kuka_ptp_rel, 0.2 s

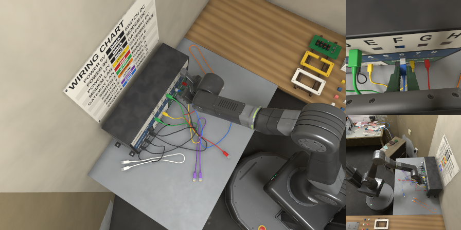R joints -17 42 74 -1 33 2, 720 130 895, 50 14 -86, 27 -96 0, 12. Torso joints 358. Base. Camera 436 434 1878, 23 -20 -95, -68 -73 -1

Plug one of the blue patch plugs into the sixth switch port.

PTP_REL {A1 0.11, A2 0.68, A3 -1.34, A4 0.12, A5 0.66, A6 -0.20}
GRIP(0.0)
